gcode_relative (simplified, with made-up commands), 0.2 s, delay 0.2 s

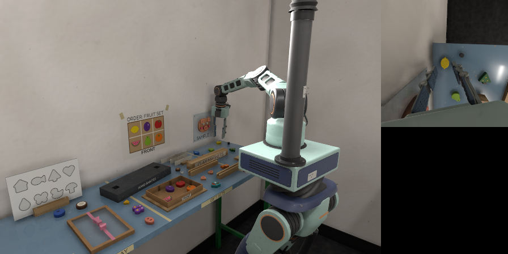R 676 -283 866, 11 -4 -99, -90 -44 -8, 45. Base. Camera -496 819 1333, 77 -58 -25, -60 -80 -1

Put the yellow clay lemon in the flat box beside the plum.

G91 G1 X0.0 Y-0.3 Z-14.2
